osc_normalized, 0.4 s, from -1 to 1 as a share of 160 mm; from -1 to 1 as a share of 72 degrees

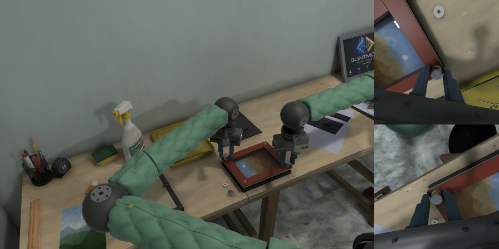R 551 -37 56, 0 0 -100, 30 95 0, 27. L 694 133 55, 0 0 -100, 69 72 0, 27. Camera -35 563 844, 75 -29 -60, -42 -90 -9

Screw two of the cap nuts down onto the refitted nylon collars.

[0.001, -0.002, -0.004, 0.006, -0.001, 0.629, 0.51, 0.002, -0.001, -0.006, -0.003, 0.002, 0.630, 0.51]
